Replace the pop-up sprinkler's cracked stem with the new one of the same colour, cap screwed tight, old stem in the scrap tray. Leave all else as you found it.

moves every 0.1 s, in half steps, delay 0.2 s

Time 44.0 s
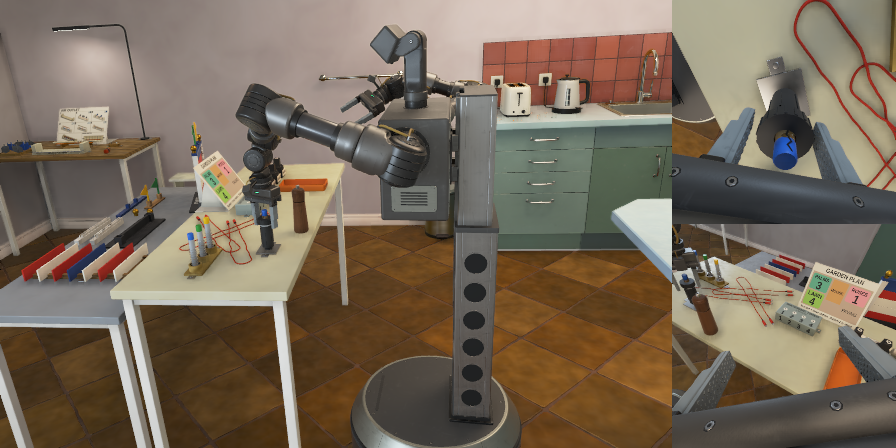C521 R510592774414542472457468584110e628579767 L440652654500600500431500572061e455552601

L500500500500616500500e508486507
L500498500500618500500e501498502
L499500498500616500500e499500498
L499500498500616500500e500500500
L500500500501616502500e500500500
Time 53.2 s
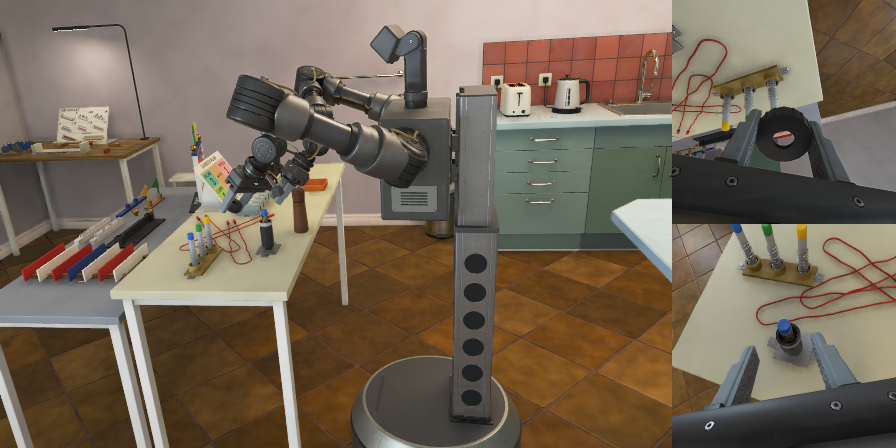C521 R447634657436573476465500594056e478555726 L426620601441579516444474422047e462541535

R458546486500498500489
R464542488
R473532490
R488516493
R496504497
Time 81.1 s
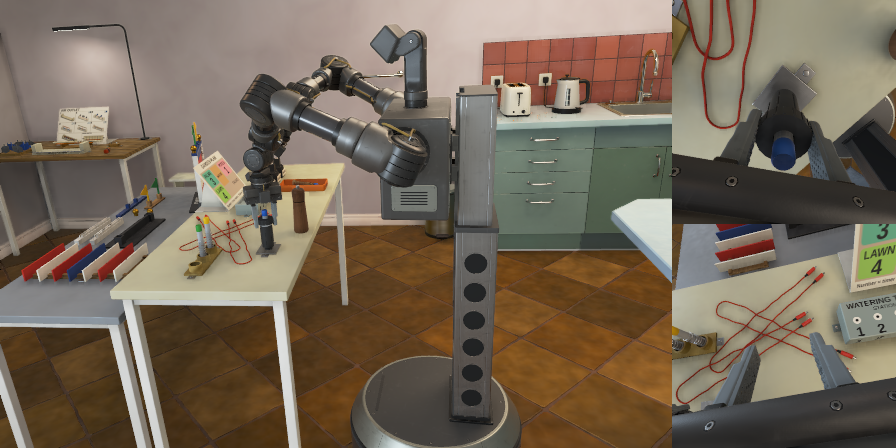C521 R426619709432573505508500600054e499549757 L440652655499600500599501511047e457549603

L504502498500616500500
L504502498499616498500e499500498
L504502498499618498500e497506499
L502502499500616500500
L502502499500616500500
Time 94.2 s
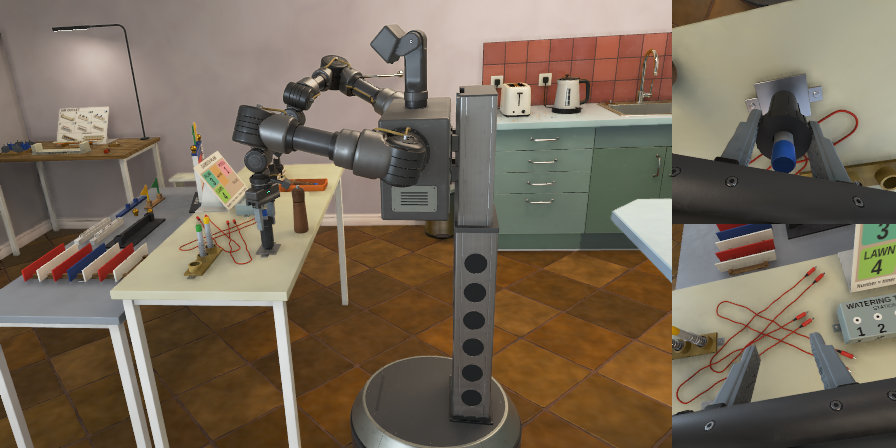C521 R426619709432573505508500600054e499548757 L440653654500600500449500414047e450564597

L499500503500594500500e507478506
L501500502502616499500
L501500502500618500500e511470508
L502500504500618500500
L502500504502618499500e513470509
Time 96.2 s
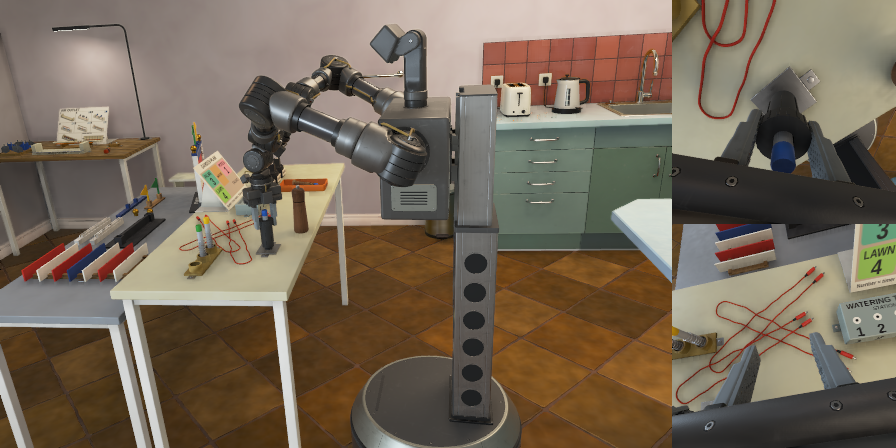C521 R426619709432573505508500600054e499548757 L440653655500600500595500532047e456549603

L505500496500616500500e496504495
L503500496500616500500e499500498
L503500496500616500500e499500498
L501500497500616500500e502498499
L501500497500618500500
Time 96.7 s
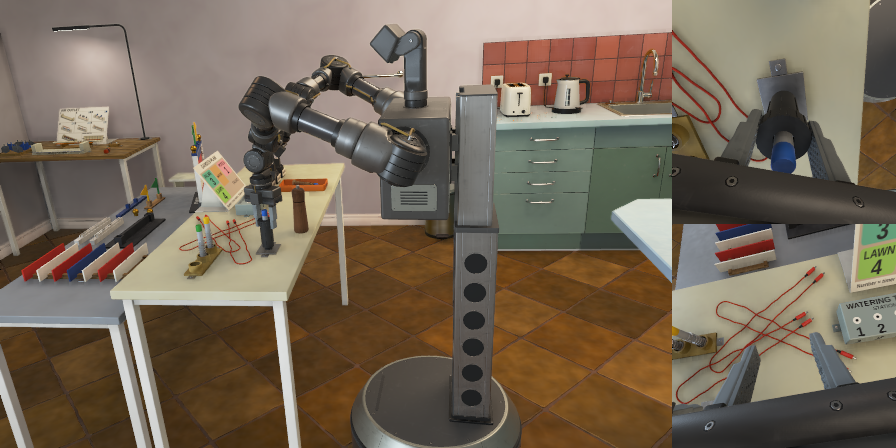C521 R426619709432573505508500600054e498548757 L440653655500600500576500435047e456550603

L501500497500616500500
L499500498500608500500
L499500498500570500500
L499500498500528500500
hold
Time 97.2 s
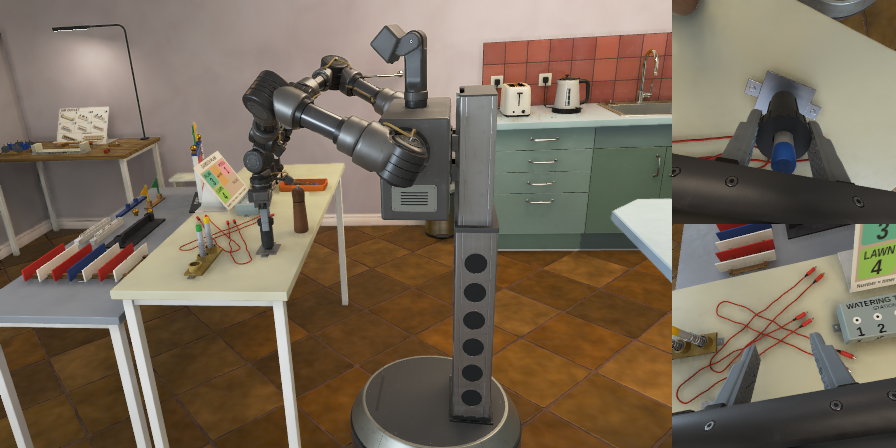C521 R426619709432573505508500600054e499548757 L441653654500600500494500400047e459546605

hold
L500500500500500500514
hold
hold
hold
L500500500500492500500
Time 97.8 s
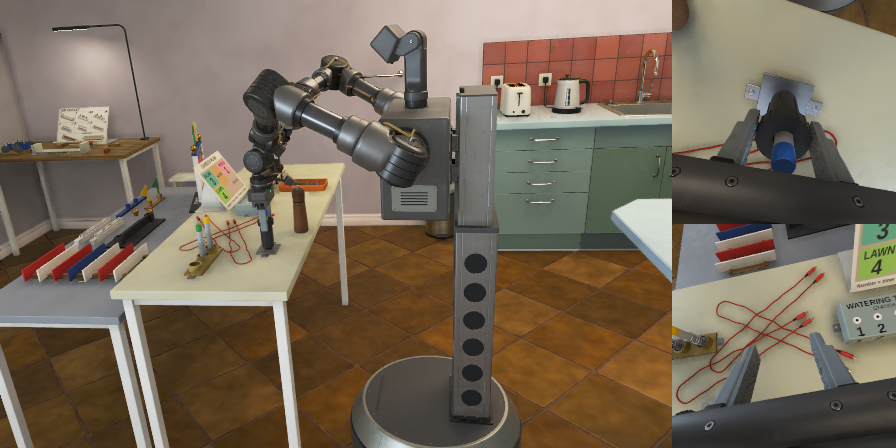C521 R426619709432573505508500600054e499548757 L440653654500600500492500400061e459546605

L500500500500454500500
L500500500500412500500
L500500500500388500500
L500500500500384500500
L502500499500384500500
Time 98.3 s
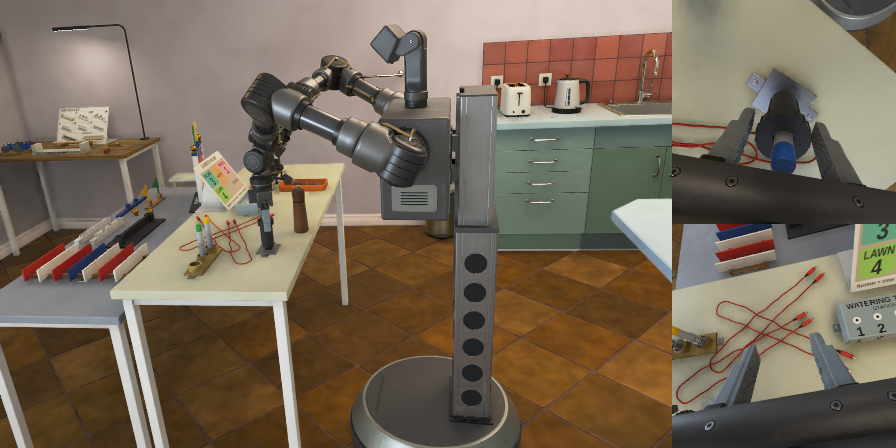C521 R426619709432573505508500600054e499548757 L440653654500600500542500409061e457549603

L500500500500384500500
L500500500500386500500
L500500500500384500500
L500500500499384498500
L500500500499382498500e490522493
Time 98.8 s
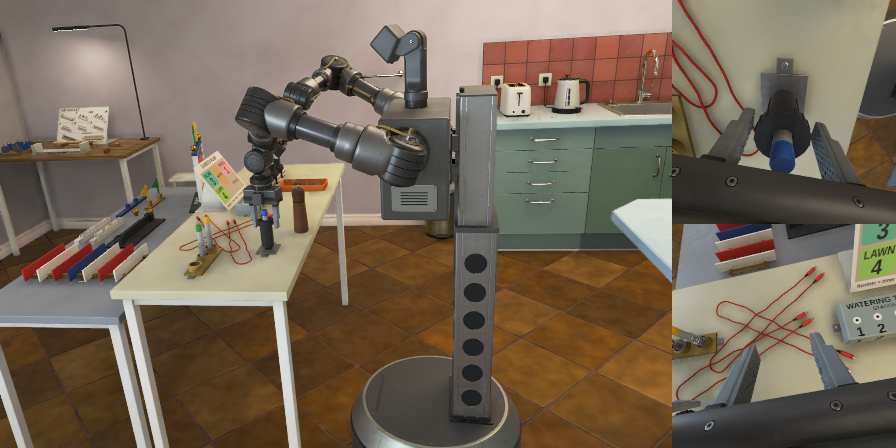C521 R426619709432573505508500600054e499548757 L440653654500600500599500490061e452556599

L500500500500384500500
L502500499500384500500
L502500499500384500500
L500500500498384501500e498510501
L500500500497386499500e502498504
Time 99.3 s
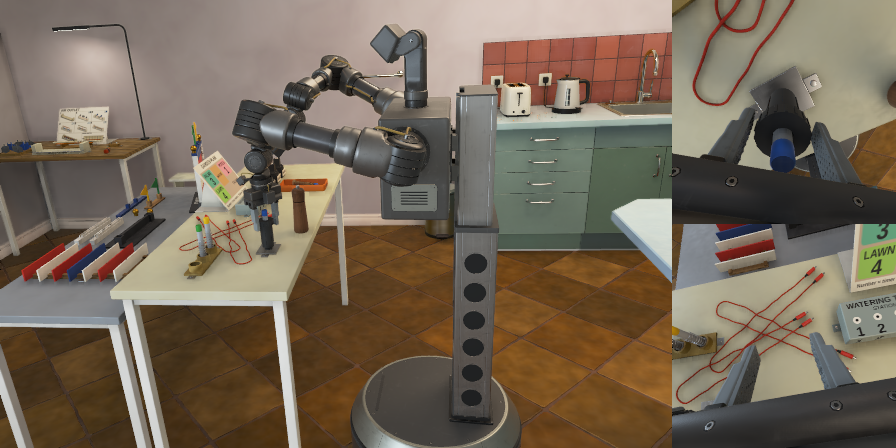C521 R426619709432573505508500600054e498548757 L440653654500600501558499581061e450563597

L500498500500384500500e504490503
L500500500500384500500
L500500500500392500500e500500500
L500500500500430500500
L500500500500472500500
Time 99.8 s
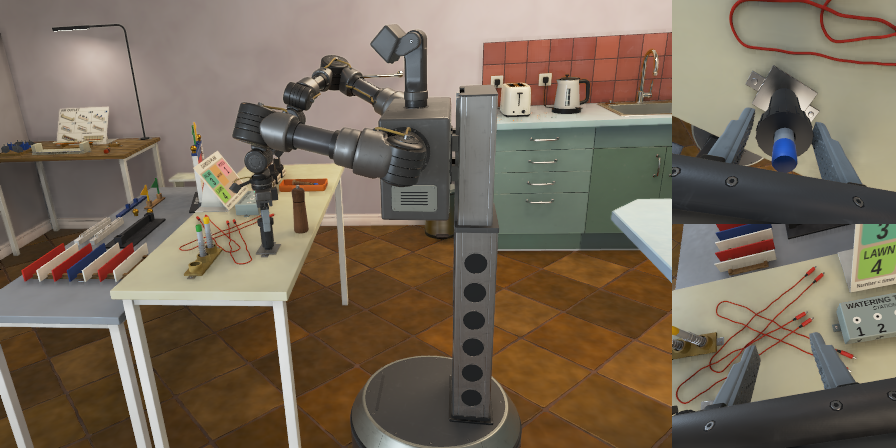C521 R426619709432573505508500600054e499548757 L440654654500600500462500592061e450563597

L503500501
L502500499500500500476
hold
hold
hold
hold
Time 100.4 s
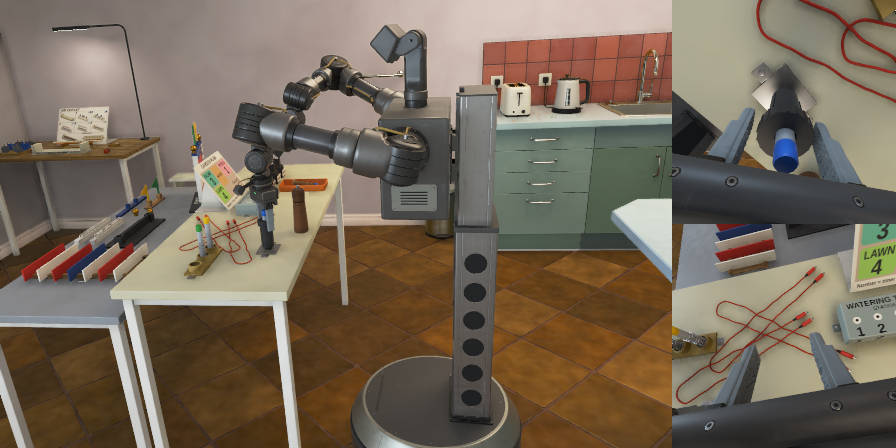C521 R426619709432573505508500600054e498548757 L440654654500600500450500587053e450563597

hold
hold
hold
L502500499500546500500
L502500499500590500500e510474507
L502500499500612500500
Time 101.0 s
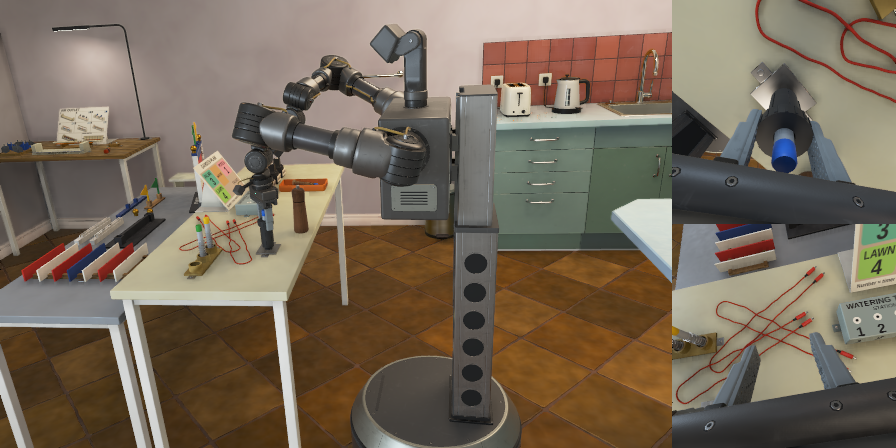C521 R426619709432573505508500600054e498548757 L440654655500600500460500592047e450562598

L500500500500614500500
L500500500500614500500
L500500500500614500500
L500500500500616500500e515470513
L501500502500616500500
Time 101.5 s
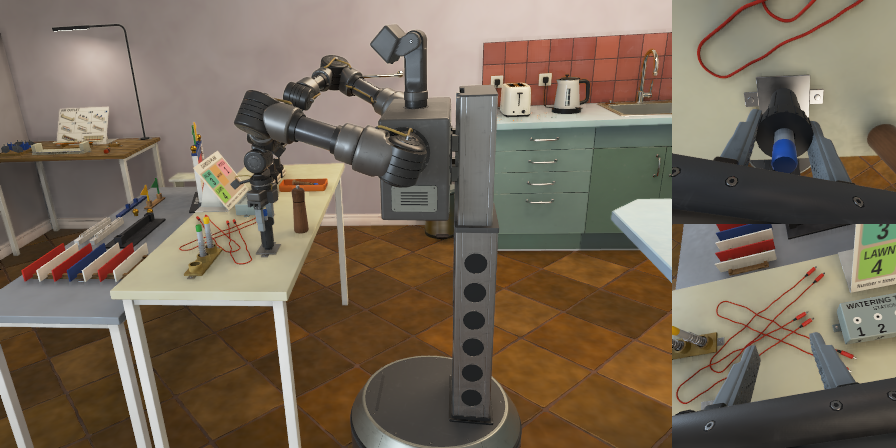C521 R426619709432573505508500600054e498548757 L440654654500600500556500583047e453556600

L501500502501614502500
L501500502500610500500
L503500501500596500500e504492505
L504500503501580502500
L504500503500560500500e499502498
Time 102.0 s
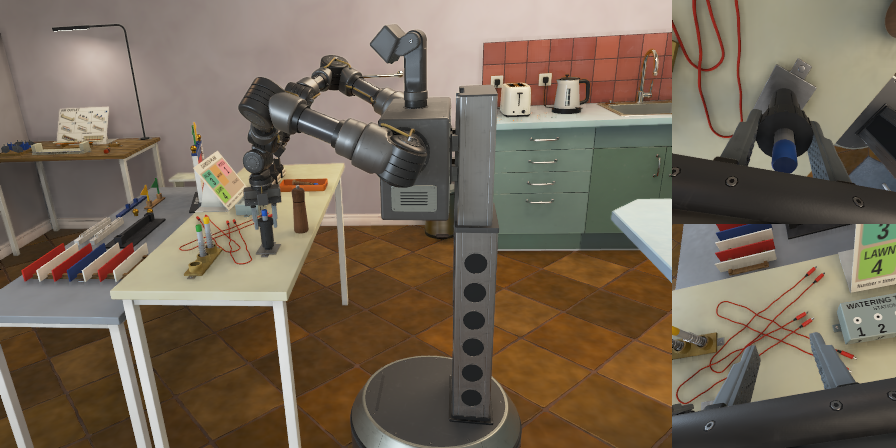C521 R426619709432573505508500600054e498548757 L440654654500600500600500500047e456550603

L504500503500546500500
L504500503501540502500e496506497
L504500503501540502500
L504500503502540499500
L504500503500540500500
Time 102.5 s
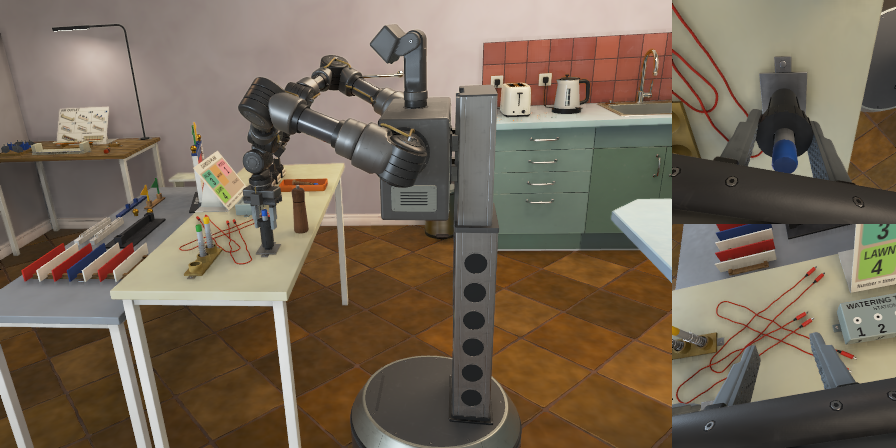C521 R426619709432573505508500600054e498548757 L440654654500600500590500457047e456550603

L504500498500540500500e496504497
L500500500500498500500e500500500
hold
L500500500500492500500
hold
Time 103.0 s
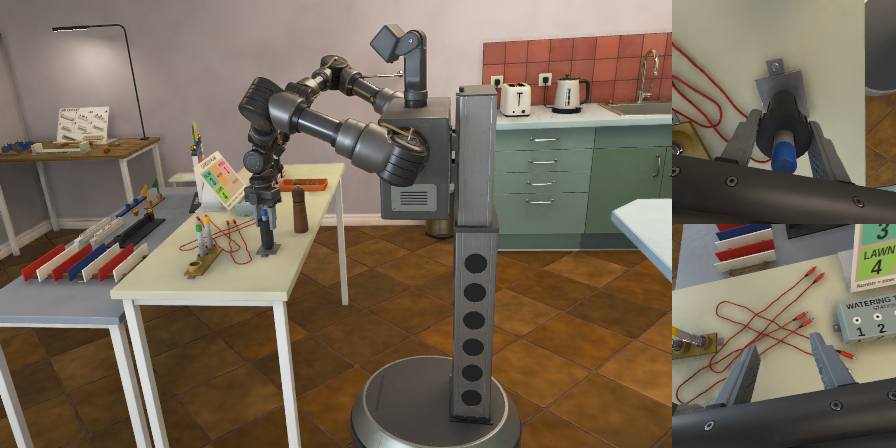C521 R426619709432573505508500600054e498548757 L440654655500600500585500448047e456550603

hold
L500500500500508500500
L500500500500514500500e496506497
hold
L500500500500504500500
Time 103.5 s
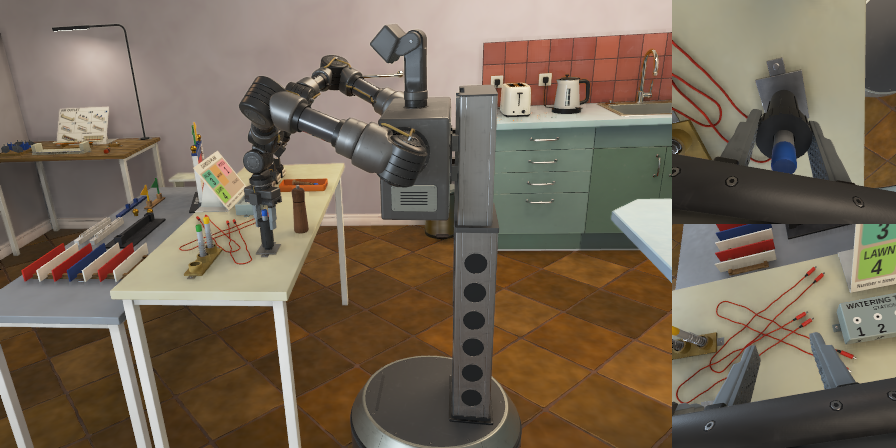C521 R426619709432573505508500600054e498548757 L440654655500600500583500444047e456550603

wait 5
L501500502
hold
hold
L501500502500510500500
L501500502500516500500
hold
L500500500500516500500
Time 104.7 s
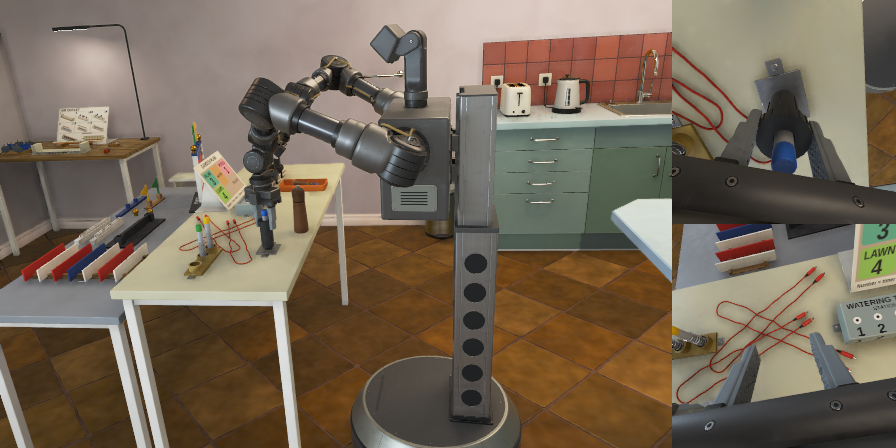C521 R426619709432573505508500600054e498548757 L440654655500600500582500443047e456551603

hold
hold
L500500500500514500522
hold
hold
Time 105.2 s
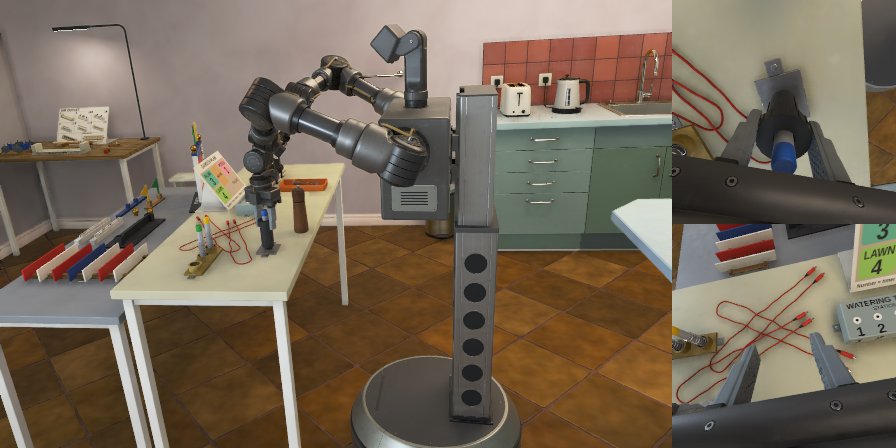C521 R426619709432573505508500600054e498548757 L440654655500600500581500442047e456550603

hold
L502496499
L502482499
L500462500
L499438498
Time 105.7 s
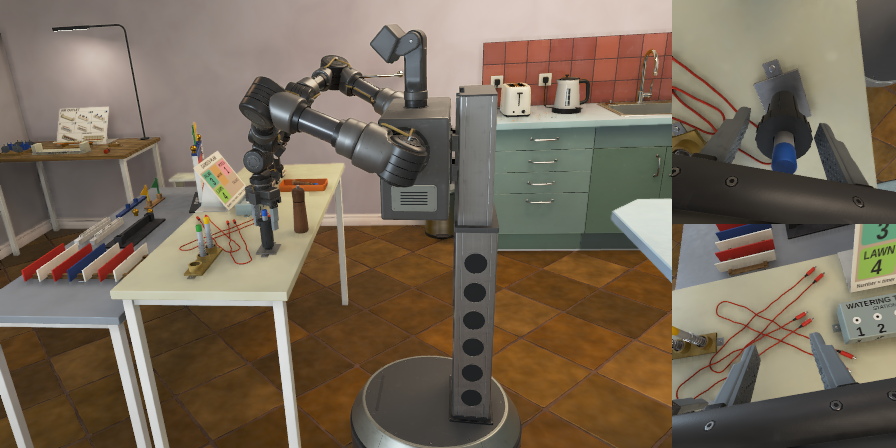C521 R426619709432573505508500600054e499548757 L440653655500600500578500437069e457549603

L499424498
L498418492504500503500
L497422479507500506500
L490440454513500514500
L483462431520500519500
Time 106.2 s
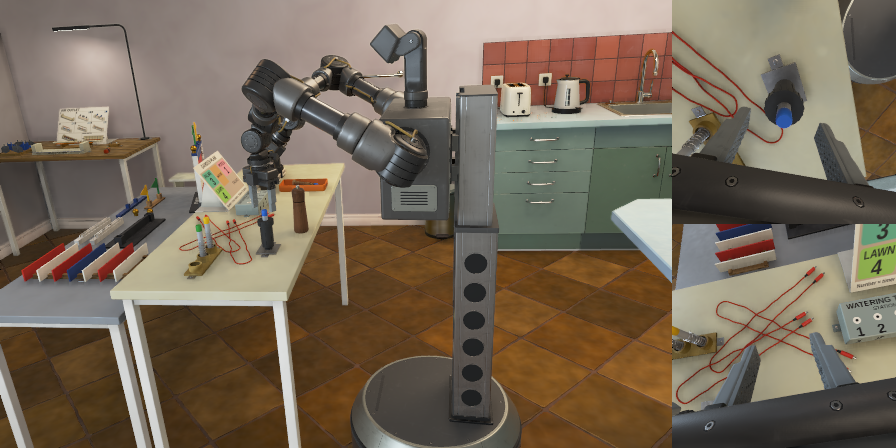C521 R426619709432573505508500600054e498548757 L440634653498600502577503437069e461537597

L481476421524500524500
L481480421524500524500
L486484436518500520500
L491488453513500514500e508492428
L495494476508500507500
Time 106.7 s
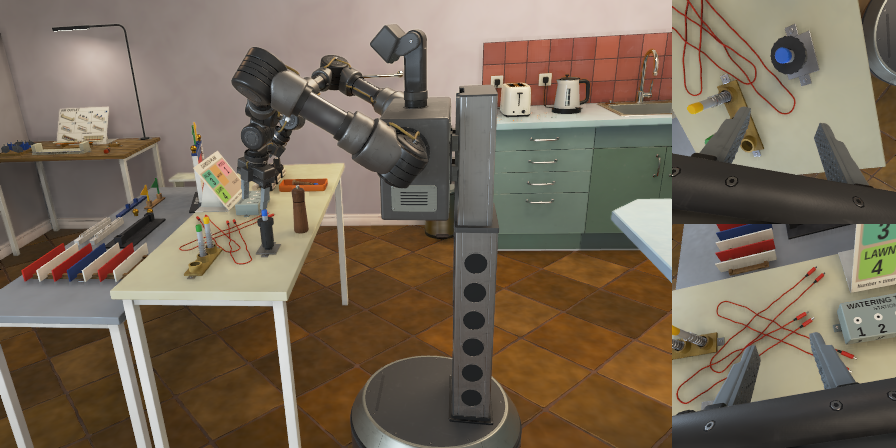C521 R426619709432573505508500600054e498548757 L436627636480596520575528439069e460531572

hold
hold
hold
hold
hold
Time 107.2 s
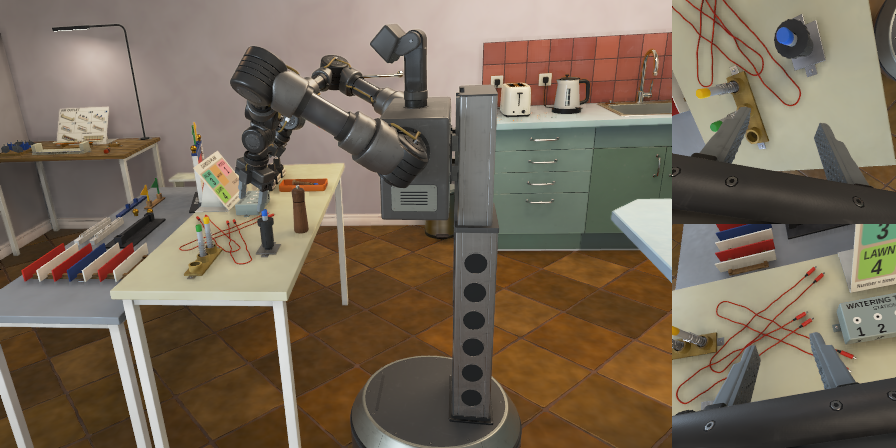C521 R426619709432573505508500600054e498548757 L435626632476594524573534441069e461530561

hold
hold
hold
hold
hold
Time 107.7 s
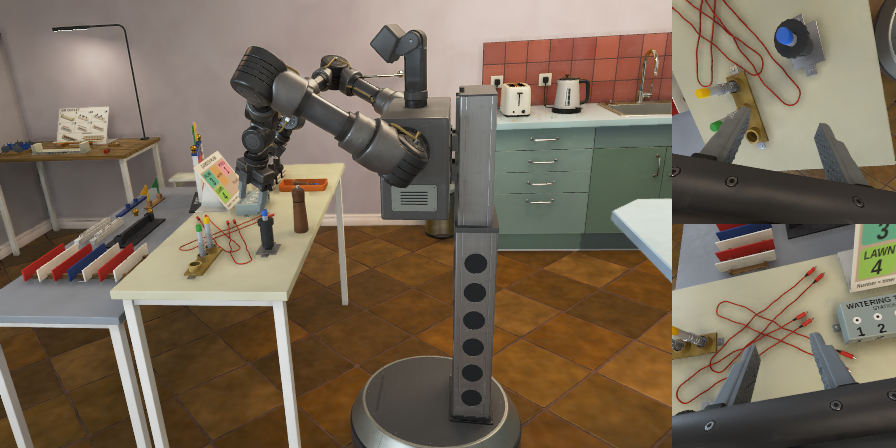C521 R426619709432573505508500600054e498548757 L435626632476594524573534441069e461530561

hold
hold
hold
hold
hold
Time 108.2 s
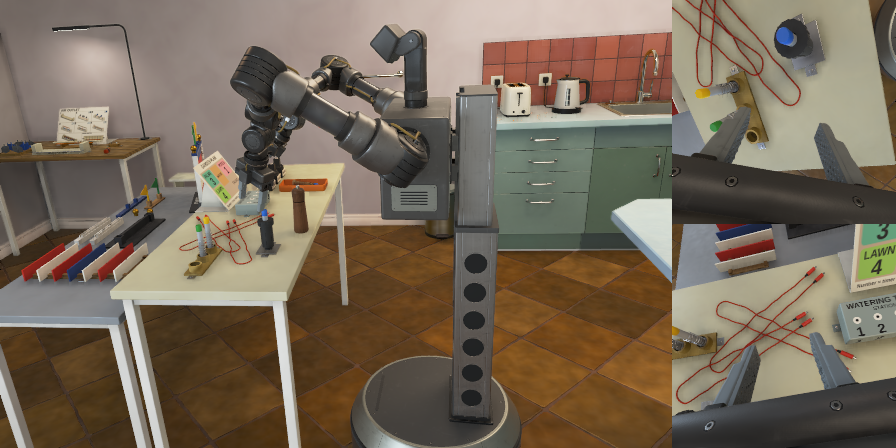C521 R426619709432573505508500600054e498548757 L435626632476594524573534441069e461530561

done
